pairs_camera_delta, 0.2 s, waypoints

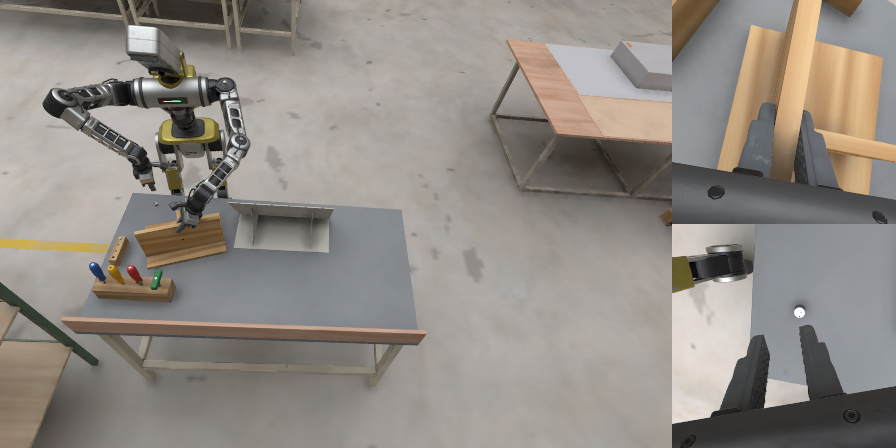R -808 -170 1675, -11 49 87, 33 84 -43, 26. L -631 15 1523, -64 60 47, -32 -77 55, 16. Base. Camera 1437, 10 -60 -79

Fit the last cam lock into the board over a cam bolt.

R: position x=-10 y=+21 z=+24 rotation rx=-7.6 ry=-9.4 rz=+9.8 | L: position x=+1 y=+3 z=+5 rotation rx=+0.0 ry=+0.0 rz=-0.4 grip=-15 | base forward=+0 left=+0 turn_left=+0.0
